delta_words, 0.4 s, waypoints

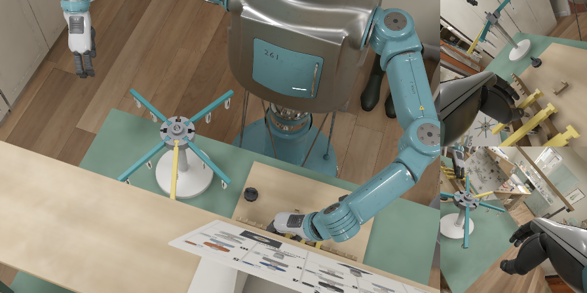R -345 1066 870, 0 100 0, -4 0 -100, 44, tips 15 17 124, 22 76 125, 4 76 125. L 134 1307 504, -1 100 -5, 94 0 -35, 19, tips 15 -30 124, 21 -64 125, 4 -64 125. Base. Camera 1400, -2 86 51, 100 2 0

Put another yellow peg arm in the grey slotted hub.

R right 0t500499500i500500500m500500500 L down 18 tipaway 0 open 1t500500500i500499500m500500500 B500500500
